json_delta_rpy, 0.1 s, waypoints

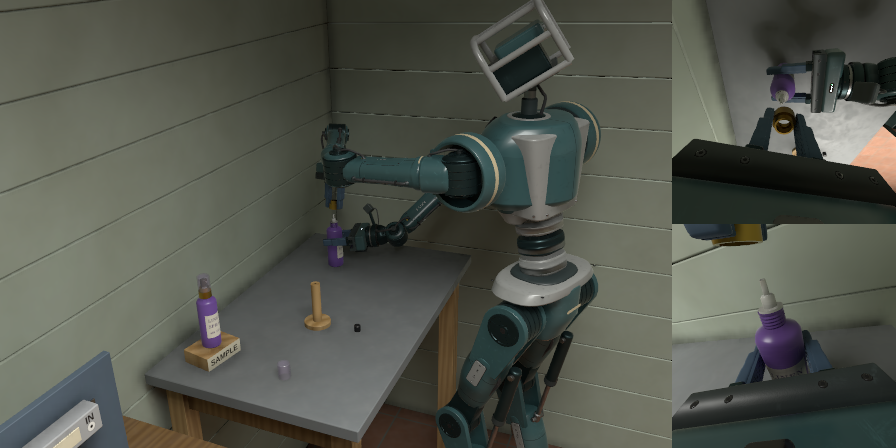R 582 184 87, 81 57 -12, 58 -82 0, 47. L 562 175 202, -5 16 -99, -96 -29 0, 28. Base. Camera -864 1389 900, 70 -60 -38, -66 -75 -5

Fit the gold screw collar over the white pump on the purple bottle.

{"right": {"position": {"x": -0.9, "y": 0.2, "z": -0.3}, "rotation": {"roll": -0.2, "pitch": -0.1, "yaw": 0.5}, "grip": 0.36}, "left": {"position": {"x": 9.9, "y": -3.8, "z": -30.1}, "rotation": {"roll": 0.5, "pitch": -0.3, "yaw": 6.0}, "grip": 0.17}, "base": {"forward": 0.4, "left": 0.1, "turn_left": 0.0}}
